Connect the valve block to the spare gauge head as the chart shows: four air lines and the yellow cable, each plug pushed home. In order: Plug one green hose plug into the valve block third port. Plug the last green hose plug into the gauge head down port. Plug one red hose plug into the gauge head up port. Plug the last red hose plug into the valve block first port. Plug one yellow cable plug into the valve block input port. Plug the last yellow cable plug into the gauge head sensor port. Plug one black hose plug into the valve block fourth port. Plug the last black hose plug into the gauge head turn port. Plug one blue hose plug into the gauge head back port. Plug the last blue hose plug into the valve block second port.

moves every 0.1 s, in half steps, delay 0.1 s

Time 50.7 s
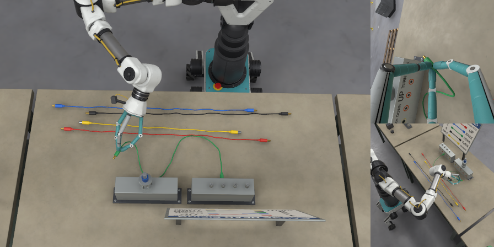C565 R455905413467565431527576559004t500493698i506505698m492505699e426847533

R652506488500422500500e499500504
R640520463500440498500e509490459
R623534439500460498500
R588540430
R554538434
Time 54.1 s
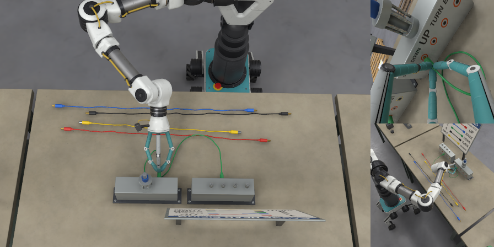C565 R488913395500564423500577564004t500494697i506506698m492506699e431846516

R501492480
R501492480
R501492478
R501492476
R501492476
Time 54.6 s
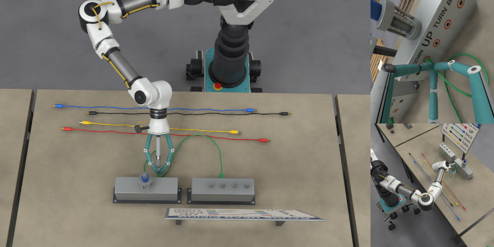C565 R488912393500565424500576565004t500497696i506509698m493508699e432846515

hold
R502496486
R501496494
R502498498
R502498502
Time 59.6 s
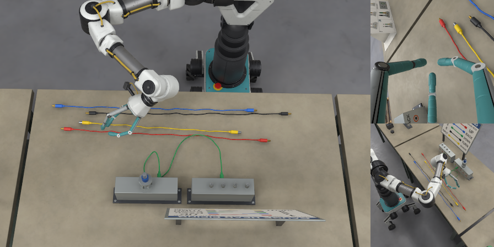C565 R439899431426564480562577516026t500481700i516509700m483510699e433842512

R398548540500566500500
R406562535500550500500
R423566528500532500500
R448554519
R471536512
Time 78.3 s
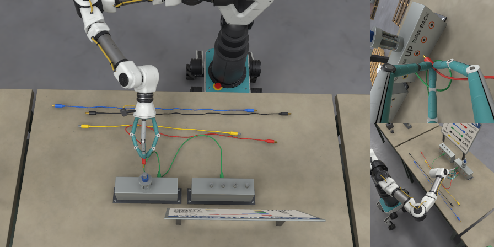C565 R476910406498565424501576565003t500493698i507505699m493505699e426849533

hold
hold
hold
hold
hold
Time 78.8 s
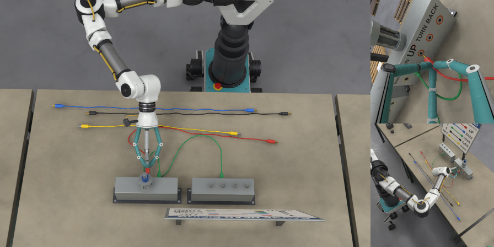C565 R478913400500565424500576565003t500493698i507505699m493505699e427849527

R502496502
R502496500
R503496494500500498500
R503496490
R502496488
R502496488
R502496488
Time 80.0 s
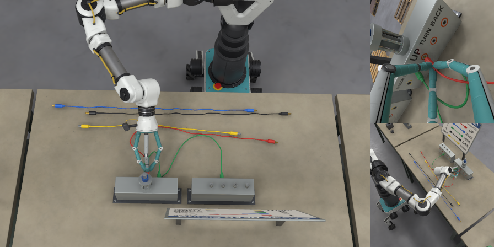C565 R478913396500565424500576565003t500494698i507506699m493506699e428849523

R502492482
R502492482
R504492481
R503492477
R503492475t500510496i482486491m517486491
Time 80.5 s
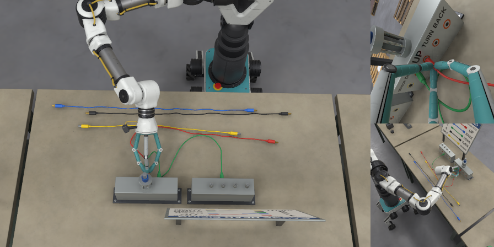C565 R478912394500565424501576565003t500496697i507508699m493508699e429848522

R501492476
R501492478t500508497
R502494488m518484491
R503496494t500508497i481483490m519483490
R502498498t500509497
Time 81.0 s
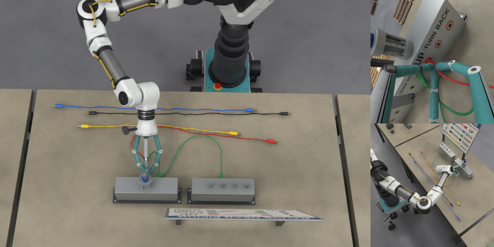C565 R478912392500566425501575566004t500499696i506510699m493510699e430848520

R502498502
R503500506
R503502510
R504502512
R504502512
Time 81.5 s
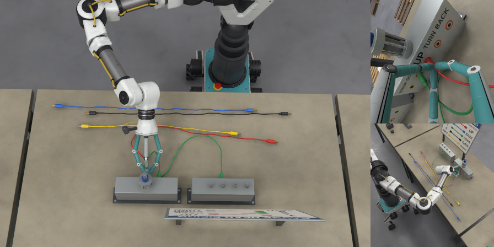C565 R478912393500565424500576565003t500497697i507508699m493508699e429849521

R503500510
hold
hold
Rt500507498i488492495m513492495
Rt500496502i504501502m497501502
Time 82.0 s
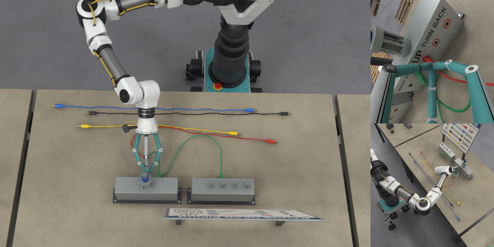C565 R478913394500564424501576564000t500496697i504503698m495503698e429849522

Rt500492502i507503502m494503502
Rt500488502i513506502m488506501
Rt500488501i513507501m489506500
Rt500493500i506503500m494503500
Rt500498500i500501500m499501500
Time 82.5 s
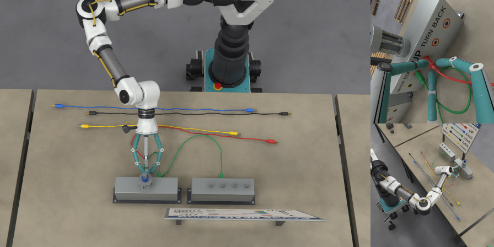C565 R478913394500565424500576565023t500483700i516509700m485508700e429849522

hold
Ri499500500
hold
R503494504
R504480514
R510462529
R527438553500490500500
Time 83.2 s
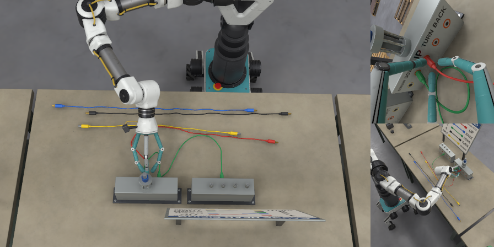C565 R478912395500565424500576565025t500481700i517510700m484509700e429849523

R550422572500478500500
R585428580500458500500
R615444580500440500500
R639466573500428500500
R650478565500420500500e499500504
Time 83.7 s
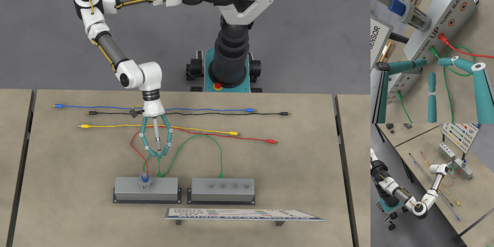C565 R492900407516565426487576563025t500481700i517510700m484509700e426848531

R655486560498418498500
R659488556498418498500
R660492552497418496500
R664496549500418498500
R665500545500418498500
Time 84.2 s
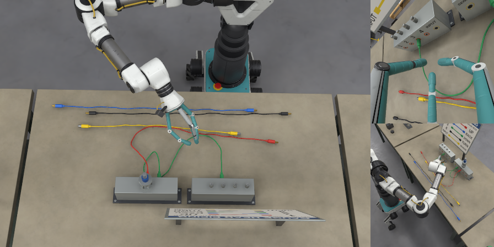C565 R523898419551565443457576548025t500481700i517510700m484509700e427848528

R667502543500418498500
R670508538497418496500e557526380
R670520534497418496500e572532370
R663538529497430496500
R652556524500446498500
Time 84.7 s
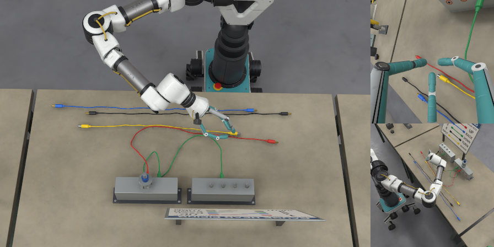C565 R555901428573565477439576520025t500481700i517510700m484509700e435851508

R622566520500466498500
R590564512
R553546507
R527526505
hold
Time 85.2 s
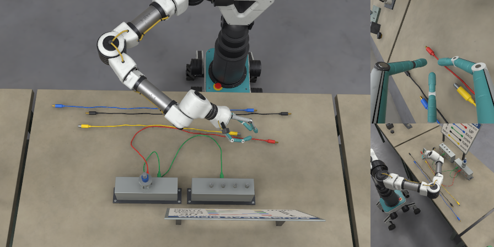C565 R575911432577564492437577508025t500481700i517510700m484509700e448858491

hold
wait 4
R500500502
hold
hold
hold
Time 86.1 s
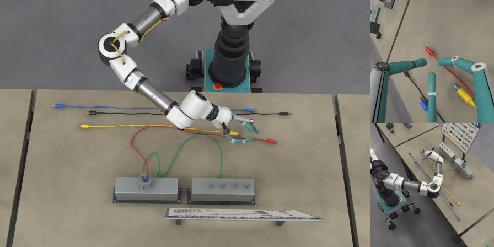C565 R576913432577564492437577508025t500481700i517510700m484509700e448859490

hold
R516506500
R532514498498502500500
R554526495498506500500
R568534493
R572540493498506500500e547506456
R570542493e547508458
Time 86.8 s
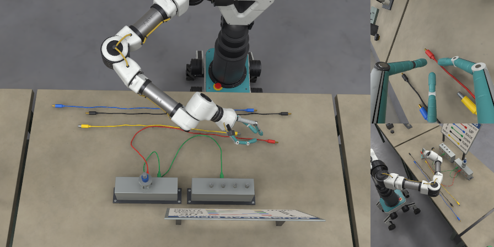C565 R581916431577564490437577508025t500481700i517510700m484509700e452860487

R556538495500504500500e538510467
R540530497e529514478
R524518499e517514488
Re507510495
hold
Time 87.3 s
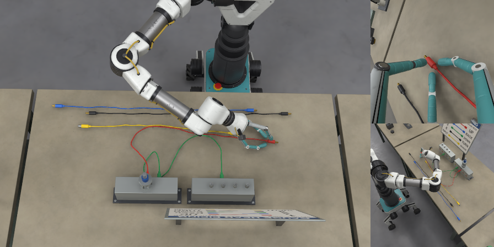C565 R591923429576563488437577510025t500481700i517509700m484509700e459861480

Ri500501500
hold
Ri500502500m500502500
Rt500503500i497500500m503500500
R502502502t500505500i496499500m505499500
R502504502t500505500i496499500
R502504502t500505500i496498500m504498500
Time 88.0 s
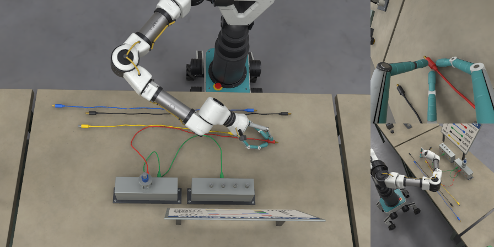C565 R592924429576563488437577510016t500485700i513507699m487507699e459862480

R502504502t500505500i496499501m504498501
R502504502t500504500i496499501m504499501
Rt500504499i497499499m504499499
Rt500508497i493497496m508497496
hold
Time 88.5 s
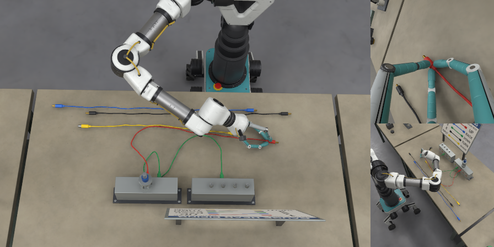C565 R592924429577563488438577510007t500489700i508504699m492504699e459862480

Rt500509497i493496498m507496497
Rt500510497i491495497m509495497
Rt500511496i490494496m510494496
R503500504t500512496i489494496m511493496
R501488504t500513496i488493495m513493495
R497474504t500514495i486492494m514492494
R489448506t500515495i485491493m515491493
R478428505t500513495i483489492m517489492
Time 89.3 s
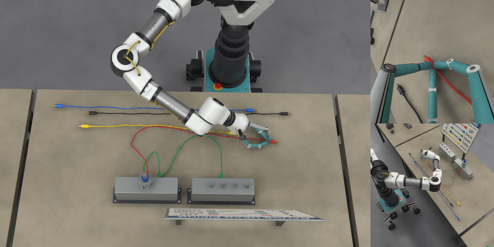C565 R591923429576563488437577510003t500494698i507505699m493505699e459862480

R471422508t500514495i482488491m518488491
R469430508
R477448507t500513495i483489492m517489492
R487470506
Rt500512495
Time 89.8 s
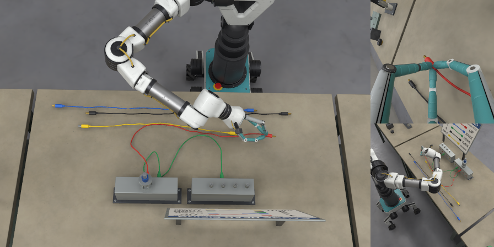C565 R586910430576563488437577510003t500494698i507505699m493505699e454856483

hold
hold
Rt500514495i481488491m519488491
R500496500498502502500m519487490
R492490487500516502500
R482482474500532502500
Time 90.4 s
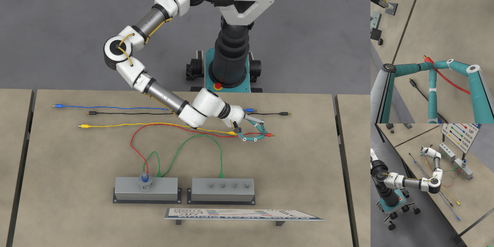C565 R585910430576564488437577510003t500494698i507506699m493505699e454855484

R475478467500548500500
R475478467500560500500
R474480471500564500500
R477482477500564502500e512408500
R475486477500564502500e514450496
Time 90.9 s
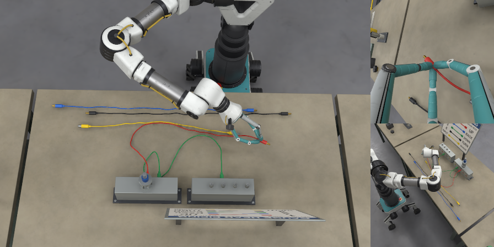C565 R580907423568564464443577530003t500494698i507506699m493505699e452843485

R471488476500568502500e515484490
R468490468500576500500e523504479
R467494462498582500500e538508465
R470498458498584500500e558510450
R478504454498586500500e576510437
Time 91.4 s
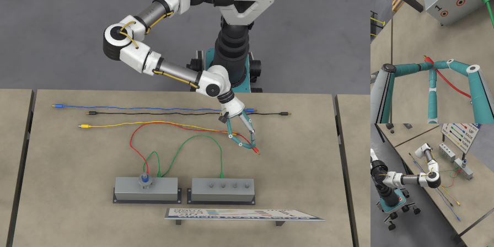C565 R573906416545565439461576552003t500494698i507506699m493505699e456837483

R486510451498586500500e601512426
R493518444498584500500e615518424
R496526440498578500500e620524428
R498530440498558502500e594526447
R499530446e560524468
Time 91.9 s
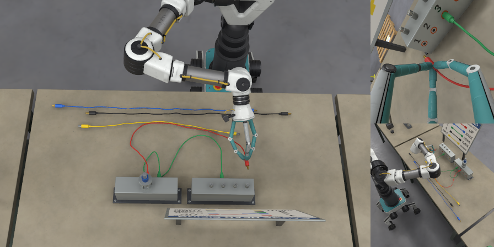C565 R567909404509565424493576564003t500494698i507506699m493505699e473840470

R499520462
R499512480
hold
hold
hold
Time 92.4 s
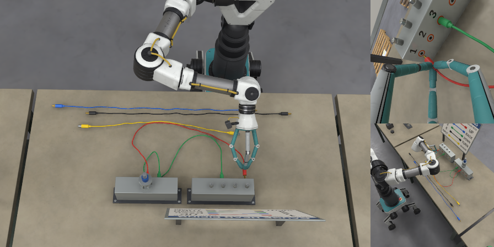C565 R566913398500564424499576564003t500494698i507506699m493505699e481842466

hold
R502498500
R501498496500500498500
R501498492
R501496490
R500496488
R502496488
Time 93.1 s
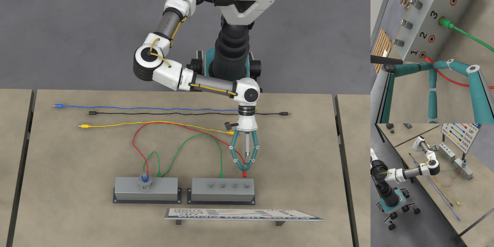C565 R566913397500564423500577564003t500494698i507506699m493505699e481843466

R502498488
R502498488
R500496486500502500500
R500496486
R500494484
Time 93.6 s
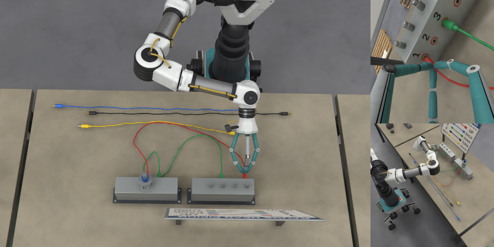C565 R566913394500565424500576565003t500495698i507506699m493506699e481843466

R500496482t500512496i482487491m518487491
R499494480
R499494480t500510496i483487491m517487491
R499494478i484487492m517487492
R497496474t500508497m516487492
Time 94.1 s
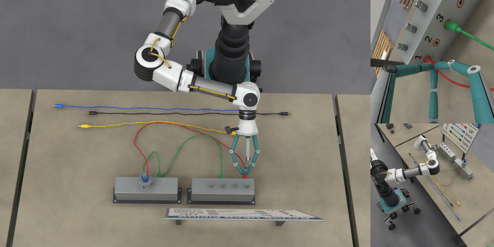C565 R566912392500565424500576565004t500497697i507508699m493508699e482843466

R497496474t500509497i483485492m518485492
R497496476t500510497i481484491m519484491
R498498484m519484490
R499498492t500509497i482484491m518484491
R499500496t500507497i484485492m517484492
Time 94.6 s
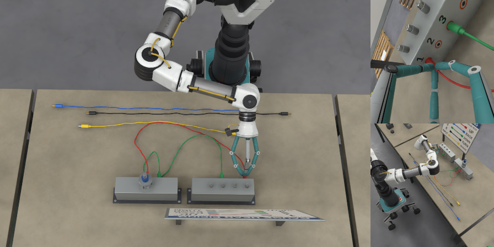C565 R566912391500565424500576565004t500499697i507510699m493510700e482843466

R500502502t500506497i485485492m516485492
R501502506t500506498i486486493m514486493
R501502510i485486492m516486492
R504502512t500511496i482485491m519485490e498498500
hold
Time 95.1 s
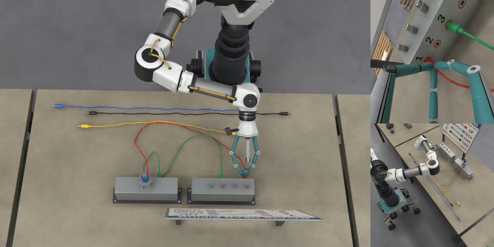C565 R566912391500565424500576565003t500496697i507507699m493507700e482844466

R503500510t500511496m518487491
Ri483488491
hold
hold
R502496502500500500500
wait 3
R503498504i483489492m517489492
R503498506t500507498i488492494m512491494
R503498508t500496500i499498498m501498498
Rt500488502i508503500m492503500
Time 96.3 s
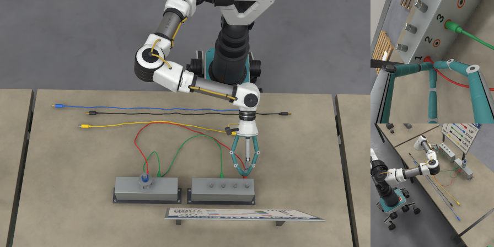C565 R566913392500564423501577564003t500494698i507506699m493506700e482843466

Rt500487502i510505501m490505501
Ri510506501m491505501
Rt500498500i503502500m497502500
hold
hold
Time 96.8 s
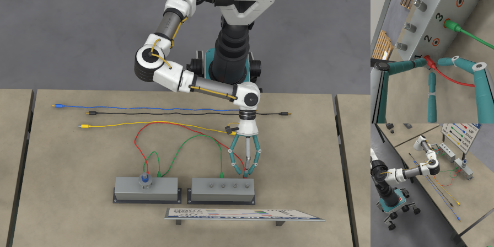C565 R566913393500564423501577564025t500481700i517510699m484509699e482843466

hold
R501496504
R500482514500498500500
R498466529500494500500
R488448548500476500500
R478438565500456500500
R464440575500438500500e355468592
R454450581500426500500
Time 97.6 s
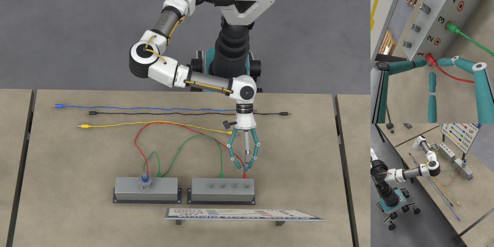C565 R565907398507564424495577564025t500481700i517510699m484509699e475840469

R446464582500422500500
R442478580500420500500
R443486574500424498500
R446488568500428498500
R447490559499432496500
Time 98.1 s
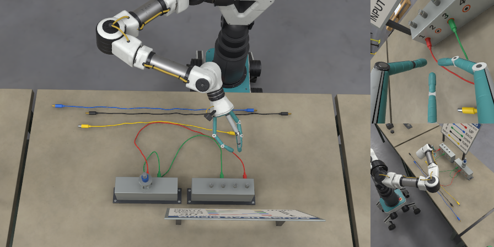C565 R558901414541565436464576555025t500481700i517510699m484509699e447838492

R448494553499434496500
R448496551499434496500
R444502552497432496500
R443508558497426496500
R444526562497424496500
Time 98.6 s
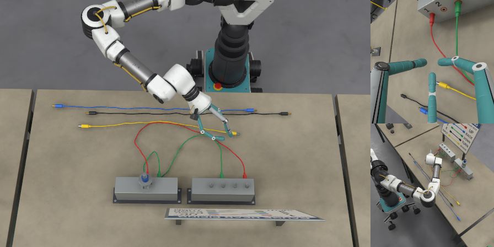C565 R549901426564566460445576536025t500481700i517510699m484509699e434846511

R446538564497426496500
R459552554497442496500
R471558540
R485546524500482498500
R494528513500492498500
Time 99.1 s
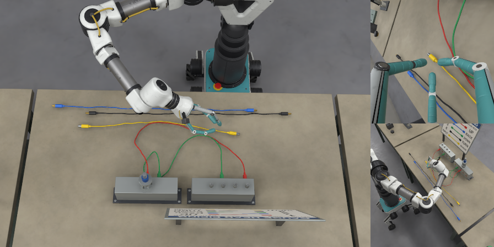C565 R540908438576564489437577510025t500481700i517510699m484509699e431855517

hold
hold
hold
hold
R518506500
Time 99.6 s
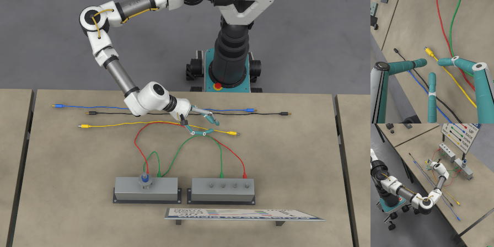C565 R539912440577563491437577508025t500481700i517510699m484509699e431857518

R532514498500502500500
R552528497
R566536495498504502500
R570542495
R568544495
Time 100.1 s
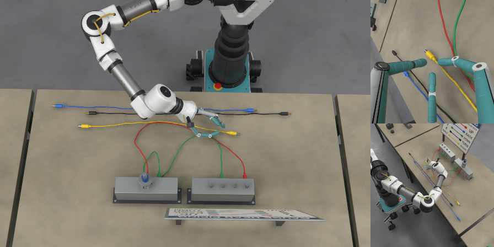C565 R546917439577564490437577509025t500481700i517510699m484509699e432858514

R554540495500502500500
R540532497
R524520499
hold
hold
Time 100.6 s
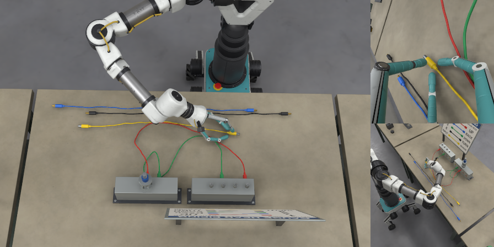C565 R554923438576564490437577509024t500481700i516509699m484509699e436862507

Ri500501501
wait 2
R504502503t500505500i496499501m504499501
hold
R506504503t500505500i495499500m504499500
R504504501t500505500i495499500m505499500
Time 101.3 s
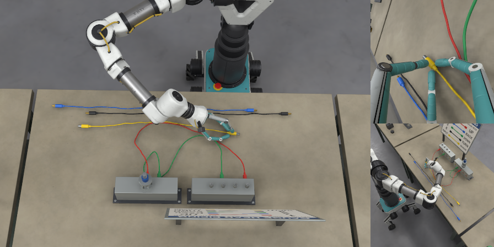C565 R555924438576564489437577509015t500486700i512505700m488506699e436862507

Rt500505500i496499500m505499500
Rt500501500i498500500m501501500
Rt500509497i490496497m509496497
hold
Ri491496497
Rm508496497
